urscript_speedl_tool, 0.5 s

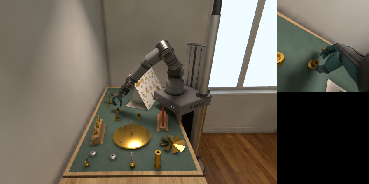R -159 557 1036, 0 100 0, -87 0 50, 36, tips 13 15 105, 20 64 106, 5 64 105. Base. Camera 1414, -1 40 92, 100 1 0

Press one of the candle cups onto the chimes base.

speedl(in_tool([0.001, 0.000, 0.054, 0.00, 0.00, 0.00]), a=5)
rq_move(190)
set_thumb([0.000, 0.016, 0.000])
set_index([-0.001, -0.019, 0.000])
set_middle([0.000, -0.015, 0.000])
set_base([0.000, 0.000, 0.000])
